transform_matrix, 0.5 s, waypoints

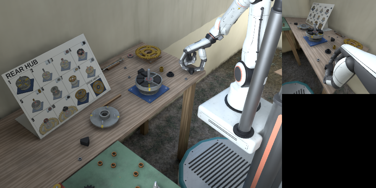R 393 13 11, -26 34 -90, 74 67 3, 11, tips 24 44 154, 25 89 156, 9 64 89, -14 60 80, -31 60 73. Base. Camera -482 1052 957, 61 -47 -64, -62 -78 -1
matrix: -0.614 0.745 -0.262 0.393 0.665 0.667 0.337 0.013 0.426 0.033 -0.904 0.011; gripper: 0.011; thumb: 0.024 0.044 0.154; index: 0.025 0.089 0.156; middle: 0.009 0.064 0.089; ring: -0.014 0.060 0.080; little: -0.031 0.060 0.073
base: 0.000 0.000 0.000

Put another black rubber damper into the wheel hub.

matrix: -0.585 0.772 -0.249 0.405 0.690 0.635 0.347 0.062 0.426 0.032 -0.904 0.041; gripper: 0.000; thumb: 0.025 0.051 0.152; index: 0.026 0.083 0.153; ring: -0.014 0.061 0.079; little: -0.030 0.059 0.073
